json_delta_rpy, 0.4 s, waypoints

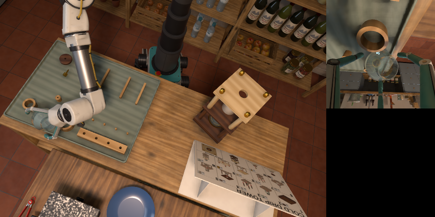R 610 -587 56, -16 -60 -78, 75 -59 30, 118, tips 0 -66 200, 57 32 200, -57 32 200. Base. Camera 954 -242 1037, -39 14 -91, 2 99 15

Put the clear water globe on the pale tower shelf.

{"arm": {"position": {"x": -0.6, "y": -0.9, "z": -2.0}, "rotation": {"roll": -0.1, "pitch": -0.3, "yaw": 0.0}, "grip": 0.68, "thumb": {"thumb_x": 0.0, "thumb_y": 0.4, "thumb_z": -0.1}, "index": {"index_x": -0.1, "index_y": 0.0, "index_z": 0.0}, "middle": {"middle_x": 0.1, "middle_y": 0.2, "middle_z": 0.0}}, "base": {"forward": 0.1, "left": -0.1, "turn_left": 0.0}}
